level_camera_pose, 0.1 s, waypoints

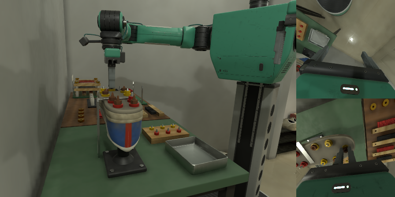R -126 93 650, 0 100 -1, -26 1 97, 15. L 347 -10 400, 1 100 0, 69 0 -72, 110. Camera 286, 1 21 98, 100 -4 0
R468523412500600499474501597015 L587498350501600500569500428110

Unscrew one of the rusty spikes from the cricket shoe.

R468523413500600499447500585000 L587498350500600500569500428110
